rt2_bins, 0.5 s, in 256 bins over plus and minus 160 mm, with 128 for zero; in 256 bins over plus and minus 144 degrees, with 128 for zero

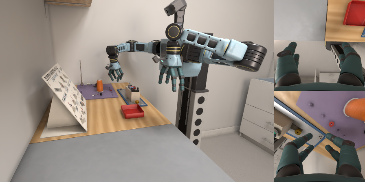R 401 -264 115, -15 -10 -98, 62 -78 -1, 32, tips 18 -25 131, 19 24 131, -19 24 131, -19 -24 131. L 285 360 220, 0 0 -100, 0 -100 0, 112, tips 19 66 131, 19 -66 131, -19 -66 131, -19 66 131. Base. Camera 658 1001 406, -30 -91 -29, -95 31 2

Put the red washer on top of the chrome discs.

0 141 111 95 128 128 124 180 128 128 128 128 128 128 128 128 128 128 128 128 128 128 128 128 128 128 0 128 128 128 128 128 128 128 128 128 128 128 128 128 128 128
